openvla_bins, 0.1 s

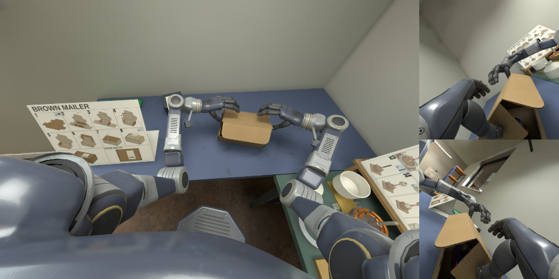R 251 -84 625, -63 12 77, -64 -64 -43, 81, tips 14 -1 124, 21 95 126, 4 95 125, -12 95 122, -27 95 107. L 88 -111 641, 70 33 63, -71 42 57, 81, tips 14 1 125, 21 -95 125, 4 -95 125, -12 -96 121, -28 -96 106. Base. Head 12 57. Camera 1427, 0 -54 -84

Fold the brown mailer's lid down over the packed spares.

130 135 129 128 128 128 208 128 128 128 128 128 128 128 128 128 128 128 128 128 128 128 124 134 130 128 128 128 205 128 128 128 128 128 128 128 128 128 128 128 128 128 128 128 128 128 128 128 128
